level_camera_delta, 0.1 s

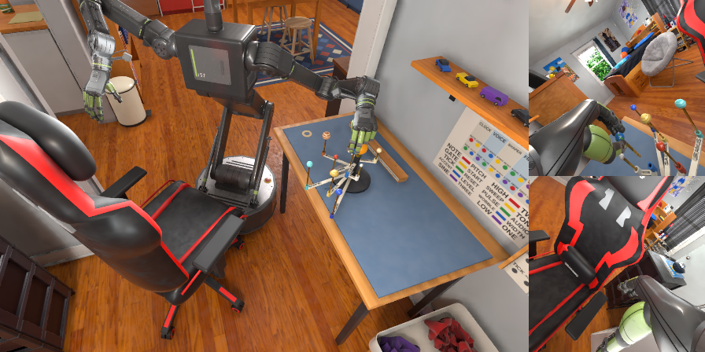R -576 615 899, 0 100 0, -30 0 -95, 96, tips 15 -12 123, 21 106 124, 4 106 125, -13 107 122, -28 104 102. L 304 664 727, -8 91 -41, 20 41 89, 11, tips 15 -32 124, 23 -57 125, 6 -60 126, -10 -43 56, -22 -42 51. Base. Camera 1604, 0 74 67, 100 1 0

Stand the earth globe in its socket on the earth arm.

R500500500t500500500 L502528494499500500489t500490497i499504499m500506497r500500500l500500500 B500500500
